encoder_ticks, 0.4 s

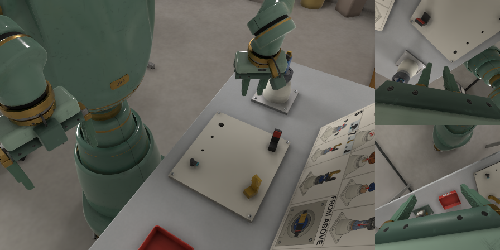R joints 111 64 -102 135 128 -105 103, 348 -250 226, 0 0 -100, 0 100 0, 110. L joints 94 43 -101 109 123 -110 -123, 422 220 136, -13 15 -98, -70 -71 -2, 29. Torso joints 336. Base. Camera 703 -303 635, -47 48 -74, 71 70 0
3312,2779,893,3584,3506,856,3219,110,3122,2540,903,3287,3446,800,650,29,336,0,0,2048

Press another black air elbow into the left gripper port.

3312,2779,893,3583,3506,856,3219,110,3040,2501,935,3431,3099,999,1044,29,336,0,0,2048
